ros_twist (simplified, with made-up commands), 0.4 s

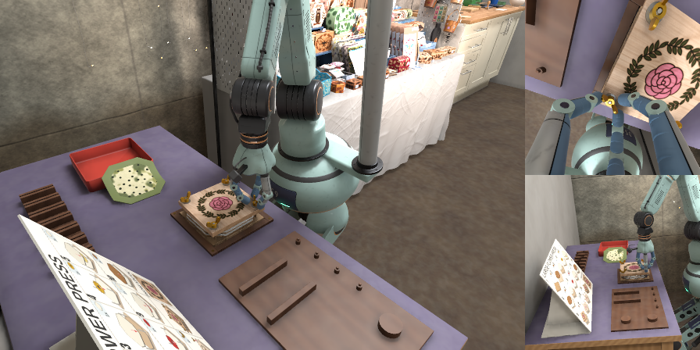R 264 149 66, -1 0 -100, -10 -99 0, 25, tips 0 -23 148, 16 9 146, -10 17 146. Base. Camera 690 650 560, -56 -62 -54, -75 66 1

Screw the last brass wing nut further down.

twist: {linear: {x: 0.002, y: 0.004, z: 0.001}, angular: {x: -0.01, y: 0.00, z: 0.58}}
gripper: {position: 0.011}
thumb: {thumb_x: 0.000, thumb_y: 0.010, thumb_z: -0.004}
index: {index_x: 0.000, index_y: 0.000, index_z: 0.000}
middle: {middle_x: -0.008, middle_y: -0.014, middle_z: -0.002}
cmd_vel: {linear: {x: 0.001, y: 0.000}, angular: {z: -0.001}}
